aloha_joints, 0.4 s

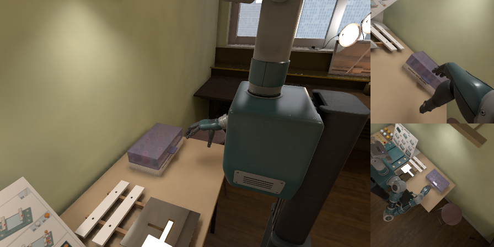R joints -50 10 44 144 69 -50 -36, 281 -293 152, 40 5 -92, 90 19 40, 96, tips 15 -9 124, 21 102 125, 4 102 125, -12 103 121, -28 102 104. Torso joints 756. Base. Camera 66 455 687, 31 -81 -49, -94 -35 -1
[-0.871, 0.170, 0.767, 2.510, 1.204, -0.868, -0.636, 1.00, 0.015, -0.009, 0.124, 0.021, 0.102, 0.125, 0.004, 0.102, 0.125, -0.012, 0.103, 0.121, -0.028, 0.102, 0.104, 0.756, 0.000, 0.000, 0.000]

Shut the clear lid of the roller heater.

[-0.867, 0.172, 0.763, 2.507, 1.198, -0.870, -0.632, 1.00, 0.015, -0.009, 0.124, 0.021, 0.102, 0.125, 0.004, 0.103, 0.125, -0.012, 0.103, 0.121, -0.028, 0.103, 0.103, 0.756, 0.000, 0.000, 0.000]
